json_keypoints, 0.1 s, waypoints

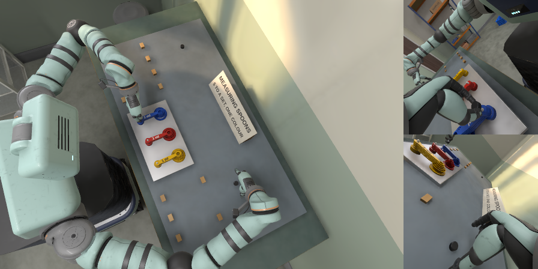R 694 -283 65, 0 0 -100, 26 97 0, 59, tips 13 -10 103, 13 87 105, 5 37 62. L 446 98 87, 0 0 -100, 0 100 0, 5, tips 13 -27 104, 13 -53 105, 5 -38 53. Base. Camera 478 -265 898, 19 24 -95, 90 -42 8
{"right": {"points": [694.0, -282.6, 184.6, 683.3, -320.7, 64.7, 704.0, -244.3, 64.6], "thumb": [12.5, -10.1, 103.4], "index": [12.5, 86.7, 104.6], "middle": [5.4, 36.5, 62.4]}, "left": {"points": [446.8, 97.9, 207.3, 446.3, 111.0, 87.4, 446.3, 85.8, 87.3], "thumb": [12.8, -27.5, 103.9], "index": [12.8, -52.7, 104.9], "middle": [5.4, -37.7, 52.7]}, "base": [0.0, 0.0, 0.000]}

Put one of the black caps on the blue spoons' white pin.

{"right": {"points": [693.7, -282.7, 185.0, 683.3, -320.7, 65.0, 703.1, -244.6, 65.0], "thumb": [12.6, -10.1, 103.5], "index": [12.5, 86.4, 104.6], "middle": [5.6, 36.4, 62.5]}, "left": {"points": [447.0, 98.4, 206.1, 446.5, 108.7, 86.1, 446.5, 88.7, 86.1], "thumb": [13.6, -36.4, 101.2], "index": [13.8, -43.4, 102.1], "middle": [5.4, -37.7, 52.6]}, "base": [0.1, 0.0, 0.000]}
